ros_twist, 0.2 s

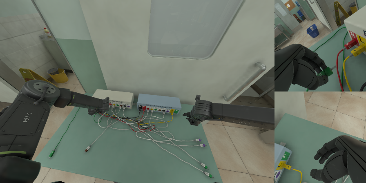R 433 -310 172, 48 35 -80, -22 -84 -50, 19, tips 13 23 104, 20 55 106, 5 55 105, -8 34 55, -18 33 50. L 526 328 70, 18 13 -98, -10 -98 -15, 8, tips 11 -29 104, 20 -49 105, 5 -49 105, -8 -36 47, -18 -35 43. Base. Camera 135 0 696, 70 0 -71, 1 -100 0

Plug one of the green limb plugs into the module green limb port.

right_twist: {linear: {x: 0.000, y: -0.002, z: -0.001}, angular: {x: 0.00, y: 0.00, z: 0.00}}
right_gripper: {position: 0.019}
right_thumb: {thumb_x: 0.000, thumb_y: 0.000, thumb_z: 0.000}
right_index: {index_x: 0.000, index_y: 0.000, index_z: 0.000}
right_middle: {middle_x: 0.000, middle_y: 0.000, middle_z: 0.000}
right_ring: {ring_x: 0.000, ring_y: 0.000, ring_z: 0.000}
right_little: {little_x: 0.000, little_y: 0.000, little_z: 0.000}
left_twist: {linear: {x: 0.043, y: -0.016, z: -0.051}, angular: {x: 0.01, y: -0.01, z: -0.04}}
left_gripper: {position: 0.000}
left_thumb: {thumb_x: 0.000, thumb_y: 0.000, thumb_z: 0.000}
left_index: {index_x: 0.000, index_y: 0.000, index_z: 0.000}
left_middle: {middle_x: 0.000, middle_y: 0.000, middle_z: 0.000}
left_ring: {ring_x: 0.000, ring_y: 0.000, ring_z: 0.000}
left_little: {little_x: 0.000, little_y: 0.000, little_z: 0.000}
cmd_vel: {linear: {x: 0.000, y: 0.000}, angular: {z: 0.00}}
